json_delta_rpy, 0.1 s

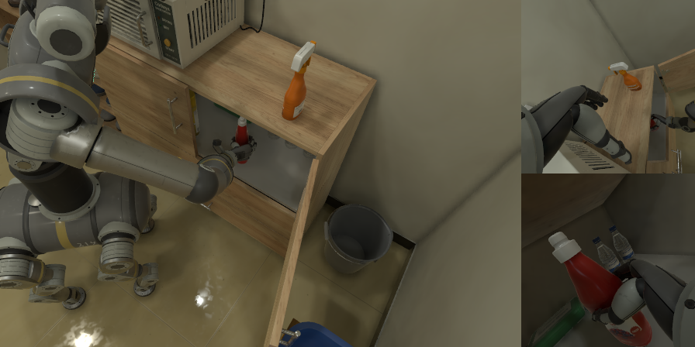R 645 113 644, 15 94 -29, 99 -15 0, 43, tips 11 8 104, 17 63 105, 3 64 105, -11 63 102, -24 61 92. L 495 109 1180, 0 0 -100, -100 0 0, 81, tips 13 10 103, 18 -89 104, 3 -90 105, -11 -90 102, -24 -88 86. Camera 489 -702 1581, 16 56 -81, 98 -20 6

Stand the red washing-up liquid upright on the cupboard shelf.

{"right": {"position": {"x": 6.1, "y": 7.9, "z": -7.4}, "grip": 0.36}}
